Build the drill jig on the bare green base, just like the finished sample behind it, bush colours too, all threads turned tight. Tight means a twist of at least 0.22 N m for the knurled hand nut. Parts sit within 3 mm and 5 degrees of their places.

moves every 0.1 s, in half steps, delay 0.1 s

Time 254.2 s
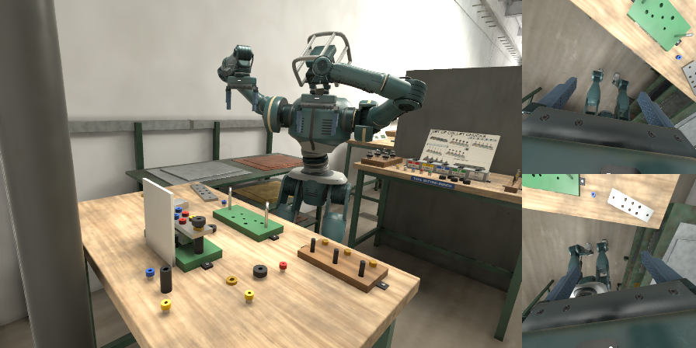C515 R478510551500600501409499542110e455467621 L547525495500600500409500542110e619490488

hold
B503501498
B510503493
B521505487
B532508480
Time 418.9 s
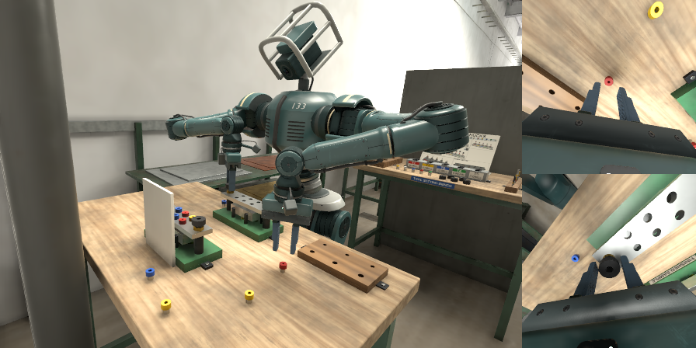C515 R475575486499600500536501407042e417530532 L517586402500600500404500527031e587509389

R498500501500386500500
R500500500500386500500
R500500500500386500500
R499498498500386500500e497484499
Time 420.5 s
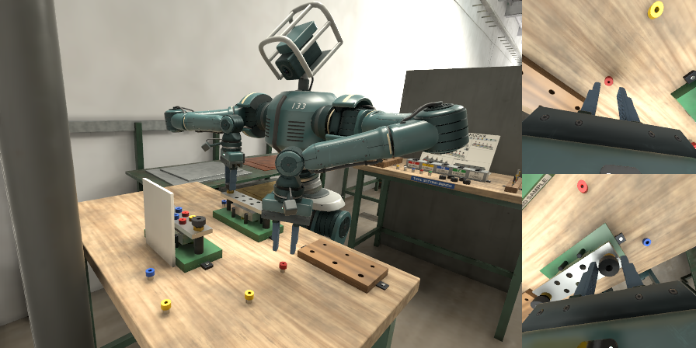C515 R475574486499600500450499587042e416522532 L517586402500600500404500527031e587509389

R500500500500388500500e501490497
R500500500500386500500
R500500500500386500500
R500500500500386500500
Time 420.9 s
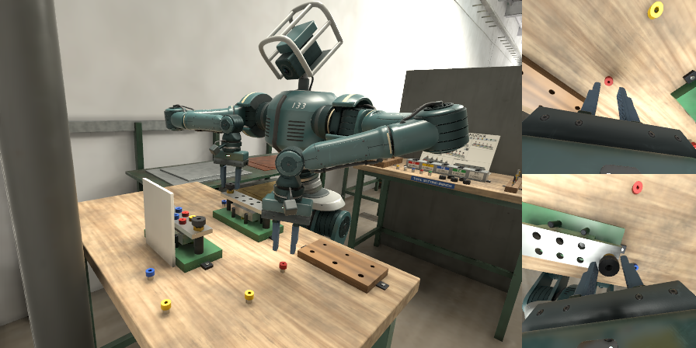C515 R475574486499600500403499523042e416521532 L517586402500600500404500527031e587509389

R502498499500386500500
R502498499500394500500
R500500500500432500500
R500500500500474500500
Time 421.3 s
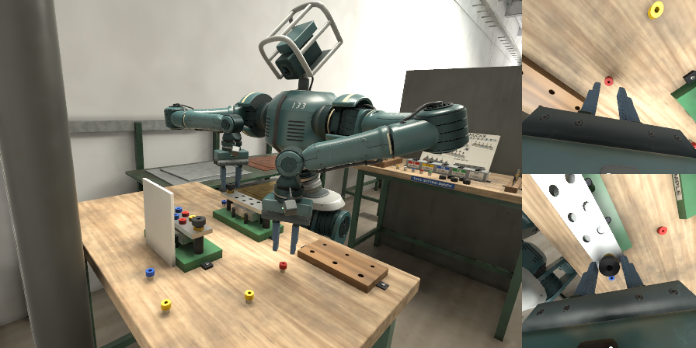C515 R475574486499600500416499446042e416520532 L517586402500600500404500527031e587509389

hold
R500500500500500500460
hold
hold
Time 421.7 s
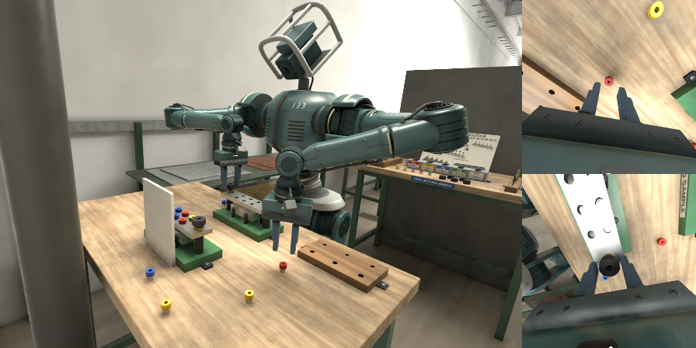C515 R475574486499600500423499436036e416520532 L517586402500600500404500527031e587509389

hold
hold
hold
R500500500500546500500e501494497
R500500500500592500500
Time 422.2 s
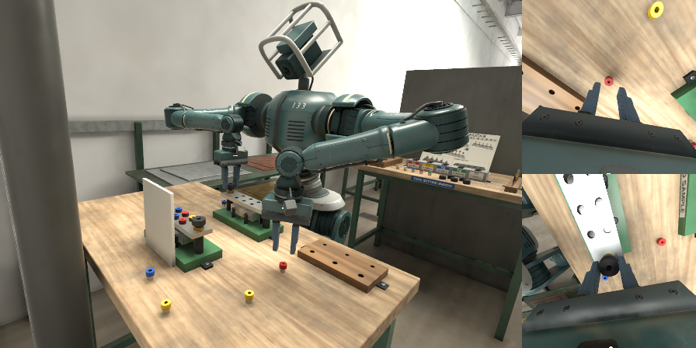C515 R475574486499600500421499438033e416520532 L517586402500600500404500527031e587509389

R500500500500612500500
R500500500500612500500
R500500500500614500500
R500500500500614500500
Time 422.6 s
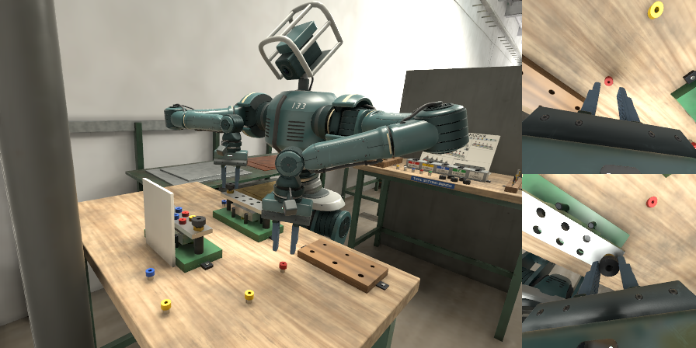C515 R475574486499600500401499513033e416520532 L517586402500600500404500527031e587509389

R500500500500614500500e500504500
R500500500500614500500
R500500500500614500500
R500500500500614500500
